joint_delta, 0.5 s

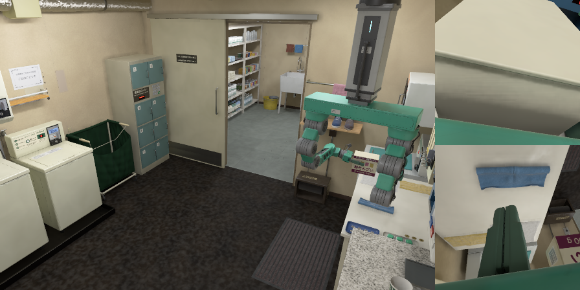R joints -1 -60 30 134 156 101 130, 272 -202 280, 35 12 -93, -34 94 0, 0. L joints 0 -44 66 65 109 -95 118, 402 3 341, 18 -97 -18, -98 -18 0, 92. Torso joints 587. Base. Camera -1807 -445 1359, 70 58 -40, 64 -77 0

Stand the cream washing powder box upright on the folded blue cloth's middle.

R500500500505497507498500 L501498504500502498503496 T445 B500500500
